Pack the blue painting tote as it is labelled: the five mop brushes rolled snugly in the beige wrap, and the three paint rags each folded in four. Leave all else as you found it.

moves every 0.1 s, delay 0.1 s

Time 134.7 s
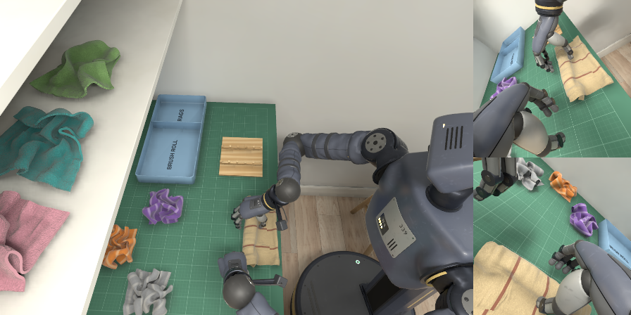C552 R508751381501600500400501505056t515512624i521583626m504583625r488581621l474583611e551732453 L498739335500600500513500401034t515478624i524429626m506429626r490460566l479461560e550697252

R501508499t500508499i500496499m500498499
R500508500t500502500i500499500m500499500l499497499
R500508500t500499500i500499500l500493500
R500509500l499495500
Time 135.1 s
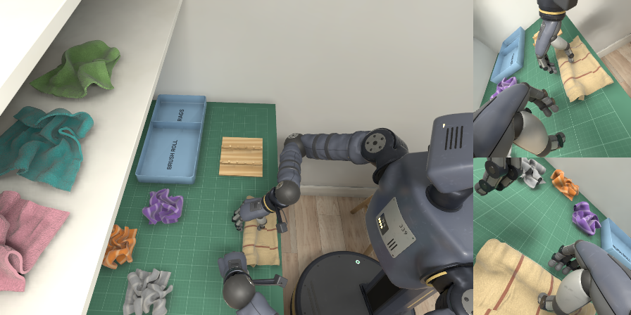C552 R508754381501600500400501505046t515518624i521579625m504580625r488580621l473588609e553733453 L498739335500600500513500401034t515478624i524429626m506429626r490460566l479461560e550697252

R500509500l500499499
R500508500
R500508500
R500509500
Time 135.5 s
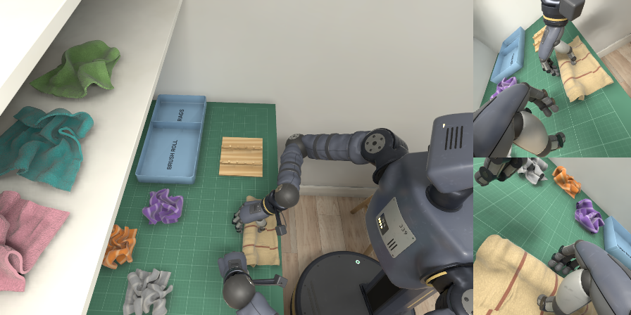C552 R508757381502600500400502505049t515515624i521579626m504579625r488580621l473582609e554734454 L498739335500600500513500401034t515478624i524429626m506429626r490460566l479461560e550697252

R500506500
hold
hold
R501501500500500499500t500501500i500499500r500496500l500496500
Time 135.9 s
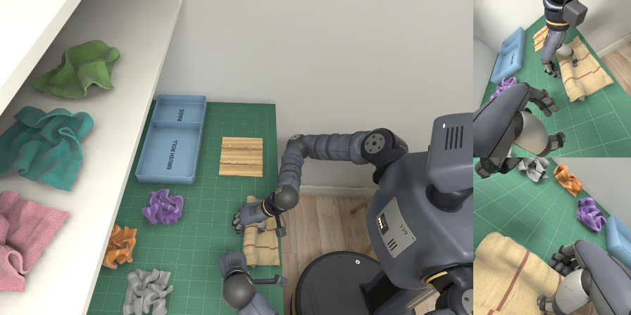C552 R508760381501600500400501505050t515514624i521579626m504579625r488580621l473582609e555735454 L498739335500600500513500401034t515478624i524429626m506429626r490460566l479461560e550697252

Rt501505500i500497500m500498500r500493500l500493500
Rt501510499i500494499m500497499r500494500
R501502500500500499500t501508499i500495499
Rt500510498i500493499m500496499r500497500l500498500
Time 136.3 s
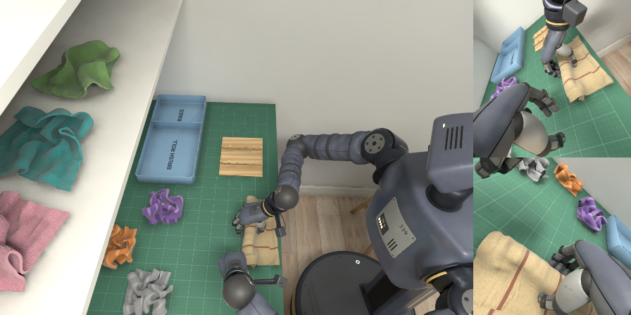C552 R508760381502600500400502505042t515520624i521577625m504577625r488574621l473576609e555735454 L498739335500600500513500401034t515478624i524429626m506429626r490460566l479461560e550697252

R502501500500500498500t500504500m500497500r500497500l500497500
Rt500507499i500493499m500497500
Rt500506499i500492499m500497500r500498500
R502502500t500507499m500497500r500497500l500498500
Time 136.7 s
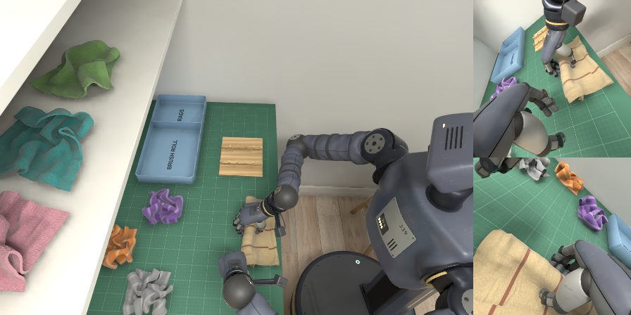C552 R508760381503600499400503505036t515524624i521576625m504574625r488571622l473573609e555735454 L498739335500600500513500401034t515478624i524429626m506429626r490460566l479461560e550697252

Rm500497500
Ri500492500m500497500
Rt500508499m500497500l500499500
Ri500492499r500497500l500499500
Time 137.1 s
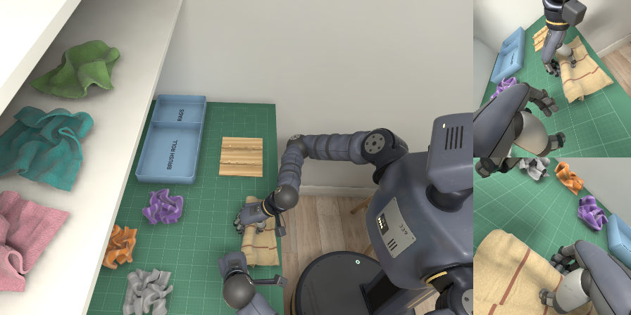C552 R509760381503600499400503505035t515524624i521575625m504573625r488570622l473571609e555735454 L498739335500600500513500401034t515478624i524429626m506429626r490460566l479461560e550697252

R501502500500499498500t500510498i500491499m500496499l500498500
Rr500496500
R502502500501500499500m500496499l500498500
hold
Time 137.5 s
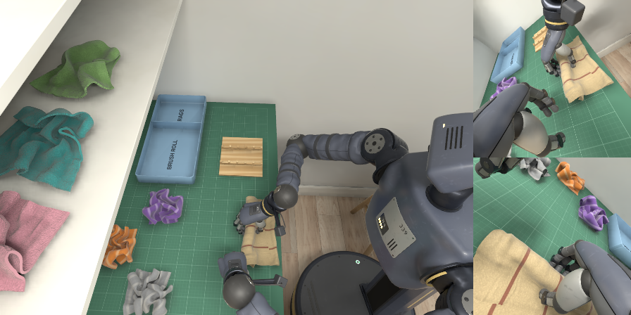C552 R509760381504600499400504505034t515524624i521573626m504572625r488569622l472569609e555735454 L498739335500600500513500401034t515478624i524429626m506429626r490460566l479461560e550697252

Rt500506499i500494499m500498500
hold
hold
hold
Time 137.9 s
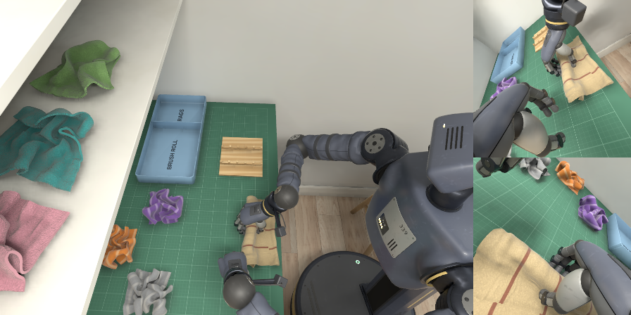C552 R509760381504600500400504505034t515523624i521573626m504571625r488568622l472568609e555735454 L498739335500600500513500401034t515478624i524429626m506429626r490460566l479461560e550697252

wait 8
R499502500500500497500
R498501500499500494500
R498500500499500492500
R498499500500499492500e493495497
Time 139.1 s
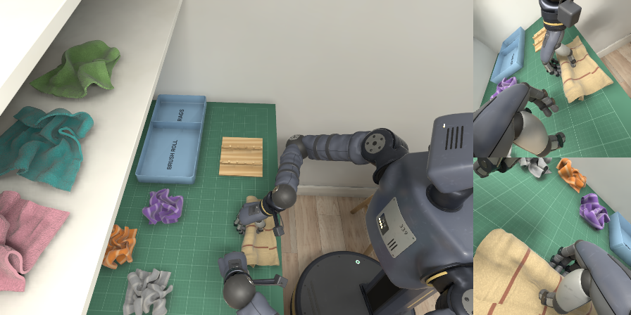C552 R509759381508600499400508505034t515523624i521572625m504571625r488568622l472568609e554735453 L498739335500600500513500401034t515478624i524429626m506429626r490460566l479461560e550697252

R499499500500500492500m500498500r500498499l500499500
R499499500500500492500t500507499
R498499500500500493500r500498500
R498499500500500493500t500506499i500495499l500499500
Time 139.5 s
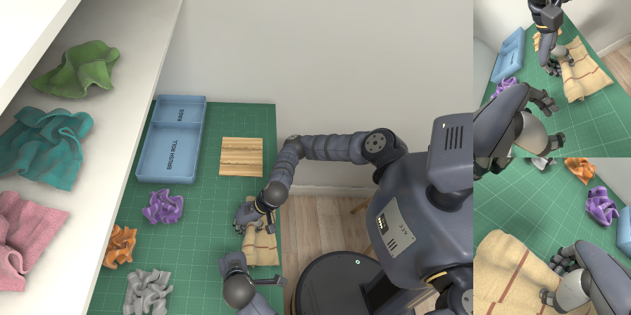C552 R508759381520598499402520505031t515525624i521571625m504570625r488567622l472568609e551733451 L498739335500600500513500401034t515478624i524429626m506429626r490460566l479461560e550697252

R498499500499500493500m500498500r500498500
R497499500499500493500t500506499i500495500l500499500
R498499500500500493500t500506499m500498500l500498500e494494497
R498499500500500493500t501507498i499495499m500498499r500499500
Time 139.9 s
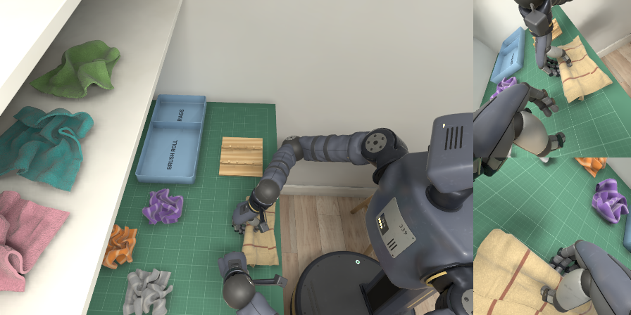C552 R508758381530595498405530505024t515529623i521568625m504568625r488565622l472567609e549732449 L498739335500600500513500401034t515478624i524429626m506429626r490460566l479461560e550697252

R498499500500500493500t501507498i499494499m500497499r500497500l500497500e493491500 L500500500
R498498500499500494500t500506499m500497499
R497498500499500494500e493491500
R497498500500500493500i500497499m500498500r500498500l501499500
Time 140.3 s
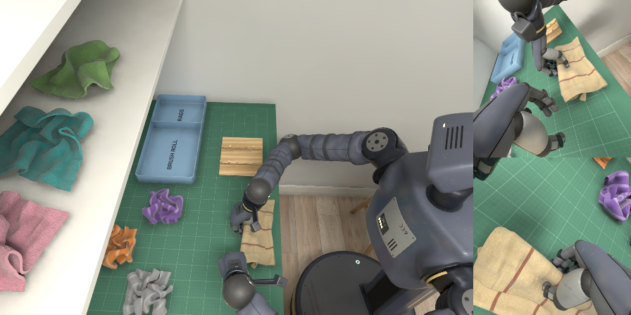C552 R507758381540592498408540504013t516536622i520563625m504565624r488562622l472564609e546729449 L498739335501600500513500401034t515478624i524429626m506429626r490460566l479461560e550697252

R498499500500500493500t500504499i500496499m500498500r500498500l501498500e493490499
R498499500499500493500m500498500
R498499501499500493500r500498500l500498500e494491499
R498499500500500493500i500496499m500499500
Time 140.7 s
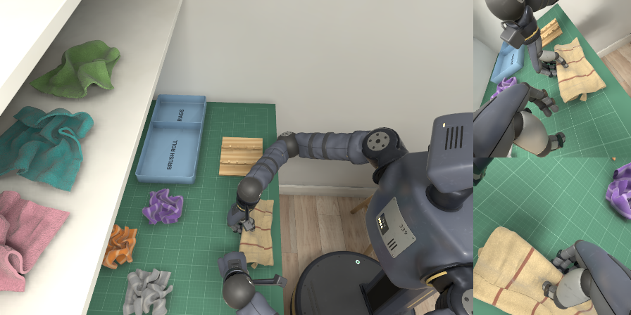C552 R507757381549587497413549504011t515536622i520562624m504563624r488561622l473562609e544725448 L498739335500600500513500401034t515478624i524429626m506429626r490460566l479461560e550697252

R497499500500500494500t500494502i501498501m500497501e493491498
R498499500500500494500l500501500
R499499500500500496500i500499501m500500501l500500501
Rt500504499i500499499m500500499r500497500l500497500
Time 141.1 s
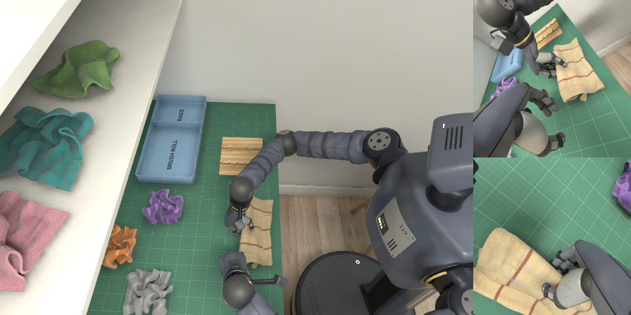C552 R506756381558582497419558504013t515532624i521561625m504561625r488560622l473561609e541722447 L498739335500600500513500401034t515478624i524429626m506429626r490460566l479461560e550697252

Rt500511497i499496498m500499499r500496500
R500500500t501513497i500495498m500497499
Rt500499500i500500501m500501500r500498499
Rt500503499i500497499m500501500
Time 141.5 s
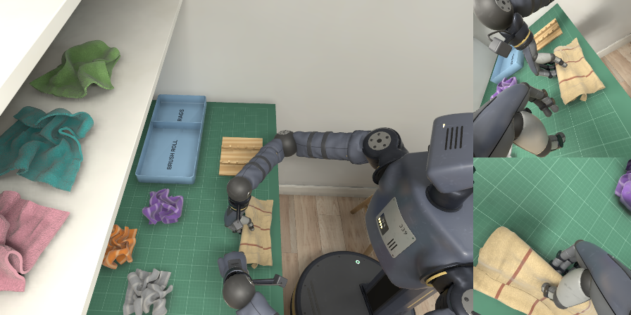C552 R506756381559581497419559504012t516534624i521561625m504560625r487558623l472559609e541722447 L498739336500600500513500401034t515478624i524429626m506429626r490460566l479461560e550697252

Rt500508498i500494499m500499500r500498499l500499500
Rt500511497i500494498m500497500
hold
Ri499493498r500498500
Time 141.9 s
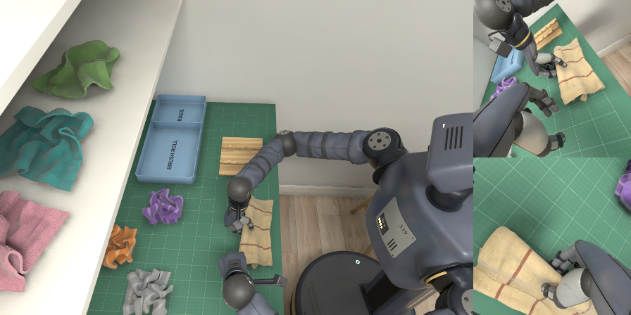C552 R506756381559581497419559504011t516534624i521561626m504560625r487557622l472558609e541722447 L498739336500600500513500401034t515478624i524429626m506429626r490460566l479461560e550697252

Rm500498499l500499500
Rt499501500i500498500m500499500
Rt500506499i500496499
Rt500510497i500493498m500497499r501498499
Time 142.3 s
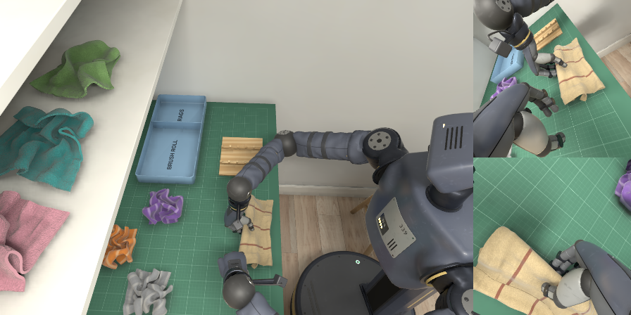C552 R506756381559581497419559504011t516534624i521561626m504559625r487557622l472557609e541722447 L498739335500600500513500401034t515478624i524429626m506429626r490460566l479461560e550697252

Rt500512497r500497499
Rt500508498i500495498m500498499l500499500
hold
Rt500507498i500495499
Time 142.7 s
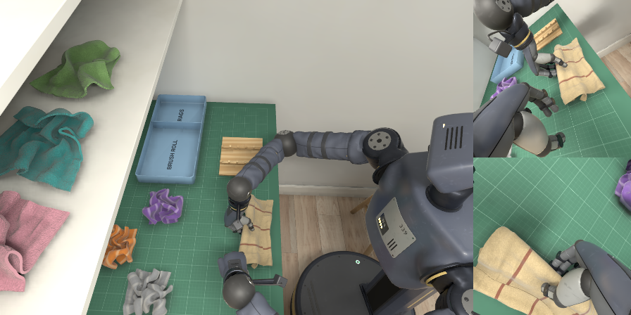C552 R506756381559581497419559504011t516533624i521560626m504559625r487556622l472556609e541722447 L498739335500600500513500401034t515478624i524429626m506429626r490460566l479461560e550697252

Rm500499500
hold
hold
hold
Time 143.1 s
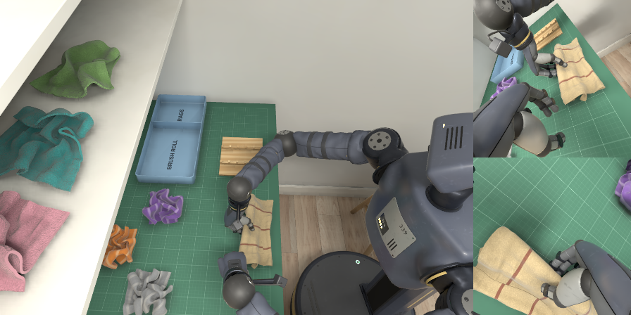C552 R506756381559581497419559504011t516533624i521560626m504558625r487556622l472556609e541722447 L498739336500600500513500401034t515478624i524429626m506429626r490460566l479461560e550697252

R501500500500500503500t499506499i500496499e500494505
R502500500500500505500t499504499i500498499m500501500r501500500l500502500e501492508
R502499501500500506500t499500499i500501499m500503500r501505500l500507501e502495507
R502500500500500506500t499498499i500503499m500504500r501508500l500508500
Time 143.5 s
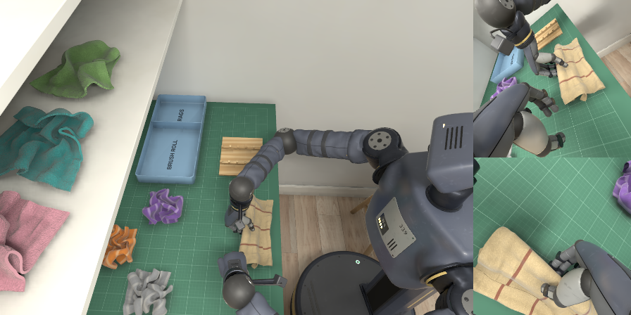C552 R506756381556583497417556504012t516533625i521560626m504558625r487555622l472556609e541720449 L498739335500600500513500401034t515478624i524429626m506429626r490460566l479461560e550697252

R502501500500500505500t499494500i499506500m500507500r500509499l500509500
R502500500500500505500i500504500m500504500l500507500
R502500500501500506500t500494500i500505500m500506500r500506500l500507500
R503500500501500506500
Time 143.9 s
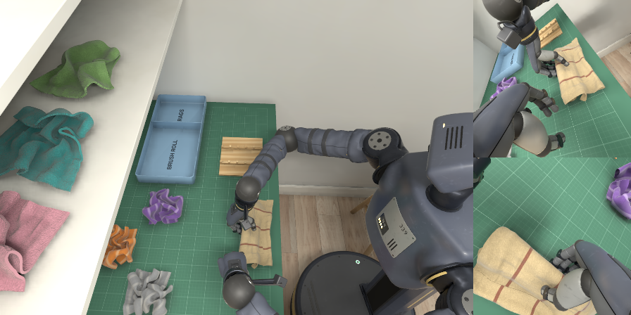C552 R506757381549587497413549504021t515528624i521565625m504565625r487565621l472566609e542720451 L498739335501600500513500401034t515478624i524429626m506429626r490460566l479461560e550697252

R502500500500500506500t500496500i500504500m500505500r500505500l500505500
R502500500500500506500t500497500i500504500r500504500l500504500
R502500500500500506500t500497500i500504500m500503500r500504500l500504500
R502501500500500507500t500496500i500504500m500504500r500504500l500504500
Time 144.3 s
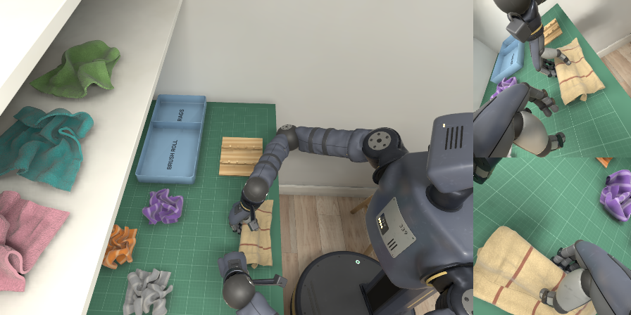C552 R507757381540591498409541504031t515524624i521570625m504570625r487570622l472572609e544721453 L498739336501600500513500401034t515478624i524429626m506429626r490460566l479461560e550697252

R502501500500500507500
R502500499500500506500t500496500i500503500m500504500r500504500l501504500
R502500500500500506500
R502501500501500506500t500496500i500504500m500503500r500504500l500504500
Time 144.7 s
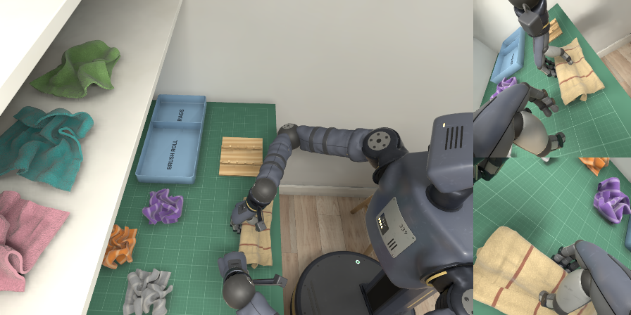C552 R507757381531595498405531504038t515520624i521574625m504574625r487574622l472576609e545721454 L498739336500600500513500401034t515478624i524429626m506429626r490460566l479461560e550697252

R502501500501500506500m500502500l500502500
R502500500500500506500t500496500i500504500m500503500r500503500l500503500
R500498500500500505500t501496500i500503500m500504500r500503500l500503500
R498495500500500504500t501496500i500503500m500504500r500503500l500504500
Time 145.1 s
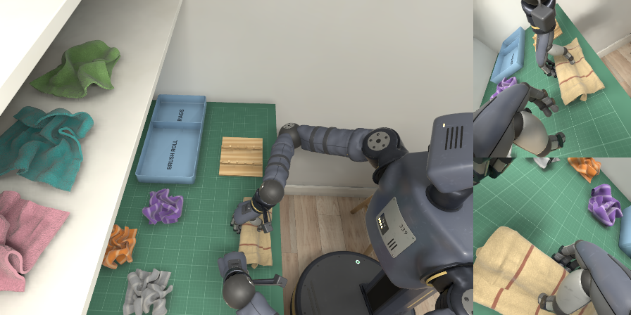C552 R508758381522597499403522504046t514516624i521578625m504577625r487578622l472580609e547722456 L498739335500600500513500401034t515478624i524429626m506429626r490460566l479461560e550697252

R497492501500500503500t500496500i500503500m500504500r500504500l500504500
R498489503500499503500
R501483506500497504500
R503477509500496505500
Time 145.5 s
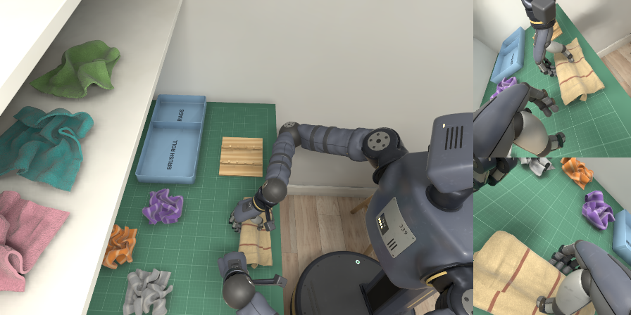C552 R507755381517599499402517504055t515512624i521581625m504582625r487582622l472585609e547721457 L498739335501600500513500401034t515478624i524429626m506429626r490460566l479461560e550697252

R504474511500495505500
R503475510500495505500
R502485506
R501495502
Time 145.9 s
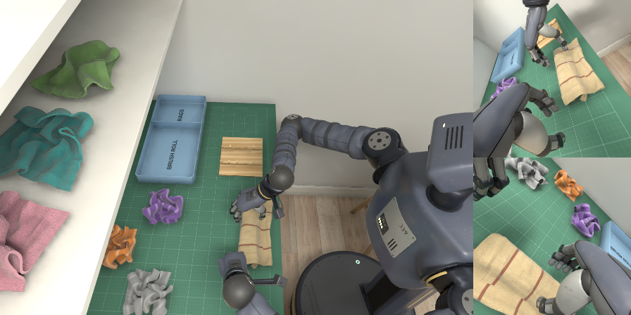C552 R508744386509600500400509497055t515511624i521582625m504582625r487583622l472585609e549716462 L498739336500600500513500401034t515478624i524429626m506429626r490460566l479461560e550697252

hold
hold
B500500499
B500500489
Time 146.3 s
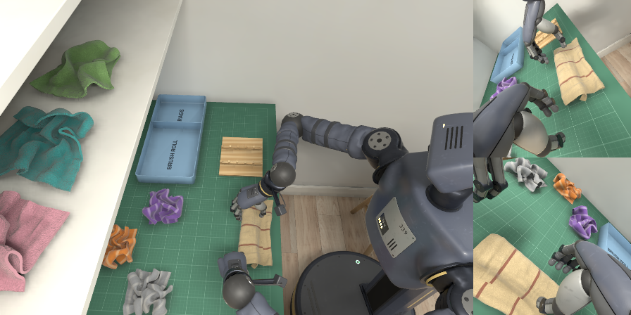C552 R508743386509600500400509496055t515511624i521582625m504582625r487583622l472585609e549715462 L498739335501600500513500401034t515478624i524429626m506429626r490460566l479461560e550697252

B500500471
B500500455
R500500503500500500500 L500500503 B500500449
B500500454
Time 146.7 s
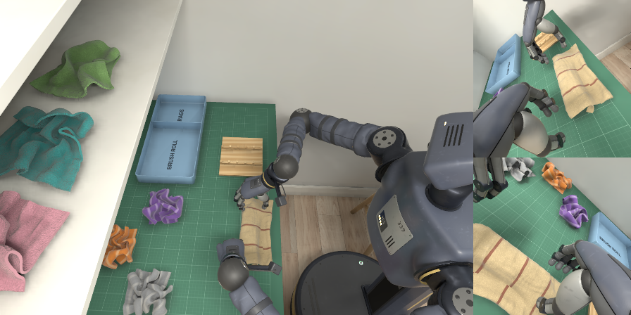C552 R511743397509600499401509506055t515511624i521582625m504582625r487583622l472585609e557715468 L497739348500600500503500400034t515478624i524429626m506429626r490460566l479461560e543697258

R501500500 B500500469
L500499498
R500500497 L500499497
hold
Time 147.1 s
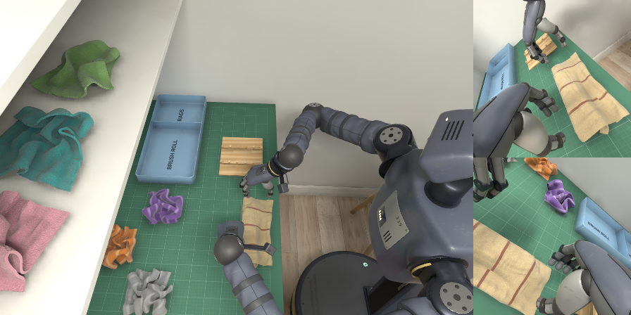C552 R515743407509600499401509513055t515511624i521582625m504582625r487583622l472585609e569715475 L497739359500600500496500400034t515478624i524429626m506429626r490460566l479461560e533697268

hold
hold
hold
Rt500499500i500503500
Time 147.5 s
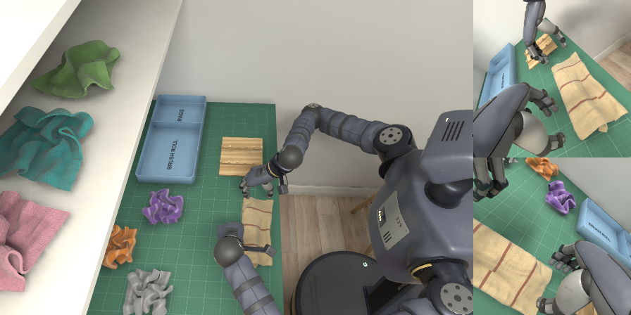C552 R515743406509600499401509513055t515511624i521582625m504582625r487583622l472585609e568715474 L497739358500600500496500400034t515478624i524429626m506429626r490460566l479461560e534697267

Rt500493501i500509501m500505501r500490498l500497500
Rt500484501i501514501m501513501r501472486l503478497
Rt500480499i502519499m502520500r502459462l506457480
Rt500483498i502513499m502519499r502469453l506458459
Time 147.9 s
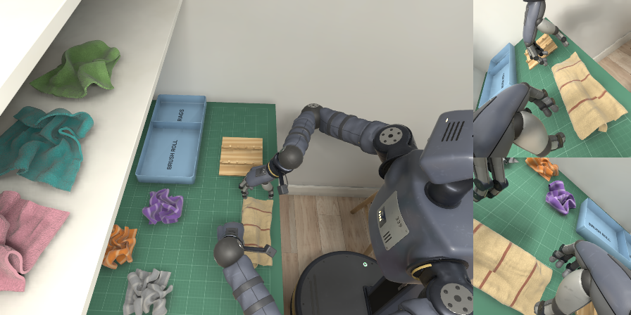C552 R515743406509600499401509513076t515501625i522593626m504591626r488563614l474572609e568715474 L497739358500600500496500400034t515478624i524429626m506429626r490460566l479461560e534697267

Ri501509498r501485464l502476457
Ri501504499l501496473
Rr501499493l501502488
Rr501500498l501500498
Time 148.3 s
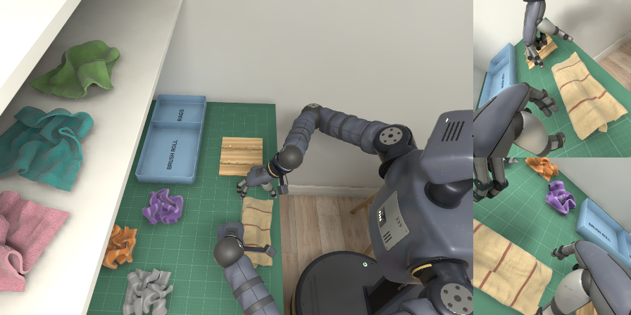C552 R515743406509600499401509513096t515488623i524603625m506606625r489540571l478539564e568715474 L497739358500600500496500400034t515478624i524429626m506429626r490460566l479461560e534697267

Rr501500498l501500498
Rt500503501i500498501m500498500r500501497l500500498
R502501500500499500500l500500498 L503501500500496500500
R503501500500498501500t500505501m500497500l500500498 L507502500500490500500
R504502500500497501500t500505501i500498500m500499500 L509503499500487500500
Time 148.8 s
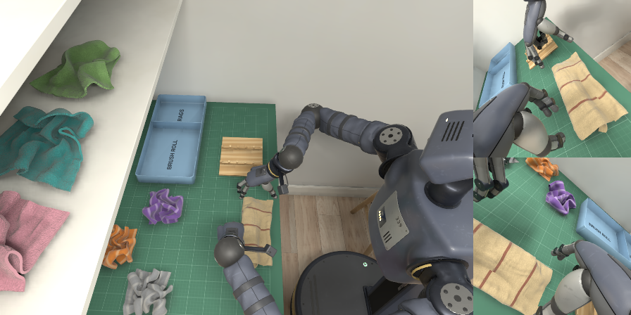C552 R515743406509600499401509513096t515489623i524604625m506605625r490540567l479539560e568715474 L497739358501600500498500400034t515478624i524429626m506429626r490460566l479461560e534697267

R505502499500497501500t500507502i500497501m500498501r500500497l500501498 L509503500501487501500
R505502499500497501500t500503500i500495500m500495500r500499500l500501500 L509503500501487501500
R504502500500497501500t500504501i500498501m500497501r500500499l500500499 L509504500500487500500t500499500i500501500m500501500
R504502500500497501500t500498499i500500499m500500499r500500501l500500501 L509503500500487500500
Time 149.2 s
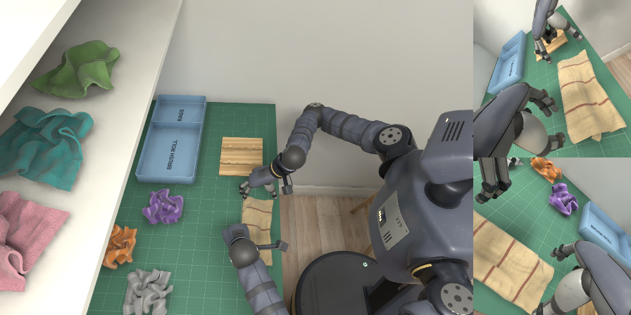C552 R517744406507600499401507508090t515496625i524601626m506602626r490540565l478539559e570716476 L501741358500600501518501402034t515478624i524429626m506429626r490460566l479461560e537697262

R504502499500497501500t500502500i500497500m500496500 L509503500500487500500
R504502499500498501500t500502499i500494499 L509503500500487500500
R504502500500498501500i500495499m500493500 L509503500500487500500
R504502500500497501500t500503500 L509504500500487500500e502496495
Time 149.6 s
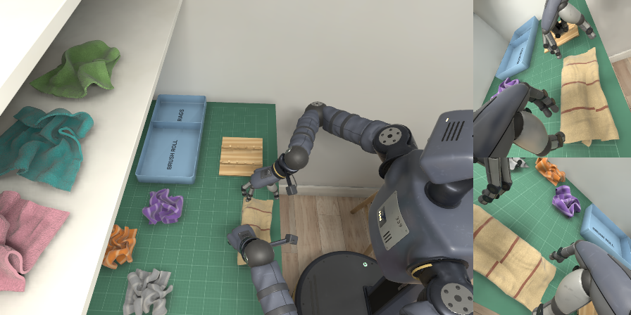C552 R518745406506600500400506504083t515498625i524595627m506598625r490540566l478539560e572716477 L505742358500600501537501407032t515477624i524430625m506430625r490460566l479461560e538696259

R504502500500497502500t500504500m501495500 L509504500500487500500e501498498
R504502500500497502500t500505500i500497499m501495500 L509503500500487500500
R505502499500497501500m500495500 L509503500500487500500
R505502499500497501500t500504500i500496500m500495500 L509503500500487500500
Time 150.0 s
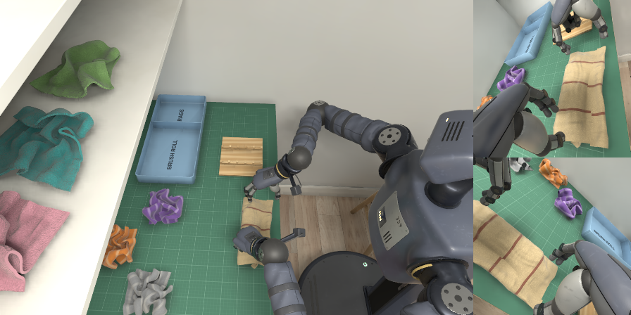C552 R520746406503600500400503500074t515502625i524592626m506592625r490540566l478539560e574716479 L508743358499600501554501416032t515477624i524430625m506430625r490460566l479461560e539696258

R504502500500497501500t500504500i500494500m500495500 L509504500500487500500
R504502500500497501500t500504500i500494500m500495500 L509504500500487500500
R504502500500498501500t500504500i500495500m500495500 L509503500500487500500t500499500
R504502500500498501500t500504500i500495500m500495500 L509503500500487500500
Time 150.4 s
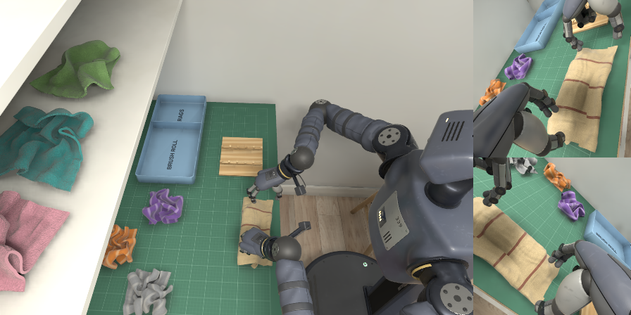C552 R522747405502600500400502495063t515507624i524585625m506586625r490540566l478539560e576715480 L512745357499600501570501428032t515477624i524430625m506430625r490460566l479461560e538698259

R504502499499497501500t500504500i500495500m500495500 L509503500500487501500
R504502499499497501500t500504500i500495500m500495500 L509504500500487501500
R503502500500497501500t500506500i500495500m500495500 L509504500500488500500m500501500
R503502500500497501500t500504500i500495500m500495500 L509503500500488500500i500501500
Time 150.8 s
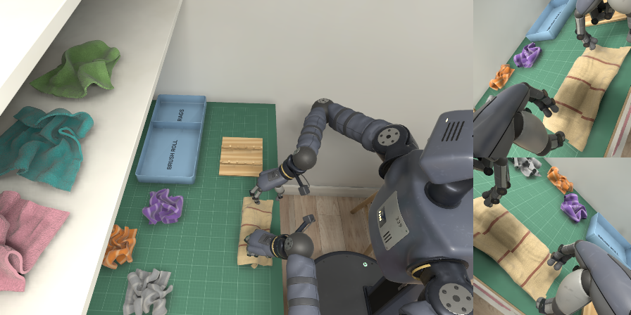C552 R524748405500600499400500492053t515511624i523579625m506580625r490540566l478539560e579715481 L516746357498600501582502443031t515476624i524430625m506430625r490460566l479461560e537701262

R503502500500497501500t500506500i500495500m500495500 L509503500500487500500e495503511
R503503500500497501500i500495500m500495500 L509504500500487500500e495503512
R503503500500497501500t500504500i500495500m500495500 L507504500500487500500
R504504499500498501500t500504500i500496500m500496500 L507506501500488500500
